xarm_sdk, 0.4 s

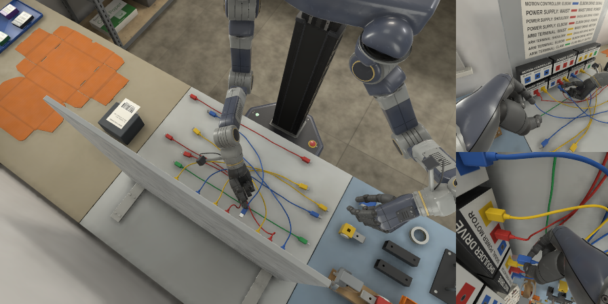R 548 94 89, 61 79 -3, -3 -1 -100, 1, tips 15 36 124, 16 60 125, 7 45 63, -10 42 56, -22 42 51. L 424 356 271, -3 -61 -79, -95 26 -17, 12, tips 14 -28 124, 15 -66 126, 6 -43 74, -10 -40 66, -22 -39 60. Base. Camera 739 180 1056, -31 -23 -92, -54 84 -3
right.set_servo_cartesian([548.0, 93.8, 88.9, -91.8, 0.9, -37.5])
right.set_gripper_position(10)
right.move_thumb(15.2, 36.0, 123.6)
right.move_index(16.1, 59.5, 125.0)
right.move_middle(6.8, 44.7, 62.7)
right.move_ring(-10.4, 42.1, 56.1)
right.move_little(-22.0, 41.9, 50.8)
left.set_servo_cartesian([424.0, 355.9, 270.9, -167.8, -36.2, -112.5])
left.set_gripper_position(102)
left.move_thumb(14.4, -28.1, 124.3)
left.move_index(14.9, -65.9, 125.7)
left.move_middle(6.4, -43.4, 74.3)
left.move_ring(-10.2, -40.0, 66.0)
left.move_little(-21.6, -38.6, 59.8)
base.move(0.0, 0.0, 0.0)

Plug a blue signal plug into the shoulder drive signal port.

right.set_servo_cartesian([574.5, 91.2, 73.4, -91.5, 1.7, -38.4])
right.set_gripper_position(0)
right.move_thumb(17.3, 50.5, 118.6)
right.move_index(18.6, 45.2, 119.1)
right.move_middle(6.8, 44.8, 62.7)
right.move_ring(-10.4, 43.1, 56.1)
right.move_little(-21.4, 41.5, 50.9)
left.set_servo_cartesian([424.0, 356.1, 270.8, -167.8, -36.3, -112.5])
left.move_thumb(14.0, -27.5, 123.8)
left.move_index(14.7, -66.2, 125.6)
left.move_middle(6.4, -43.1, 74.1)
left.move_ring(-10.3, -39.9, 66.0)
left.move_little(-21.1, -38.6, 59.3)
